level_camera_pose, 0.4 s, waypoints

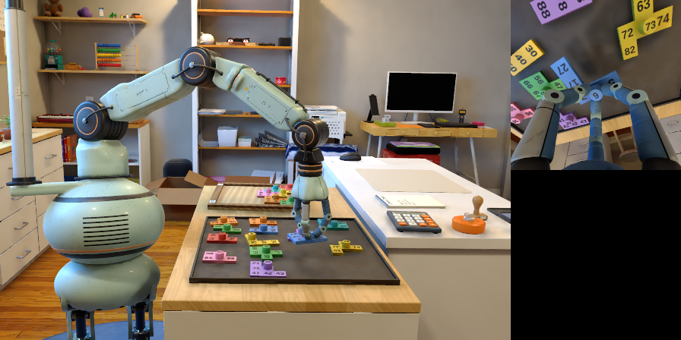R 144 401 1139, 3 100 -2, 64 -3 -76, 17, tips 0 -17 147, 14 9 147, -13 8 146. Base. Camera 1197, 0 21 98, 100 -2 0
R536600535503600498564497424017t500500500i500500500m500500500 B500500500

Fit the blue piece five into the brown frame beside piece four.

R536600572502600500587498451002t500507497i494495496m504497498
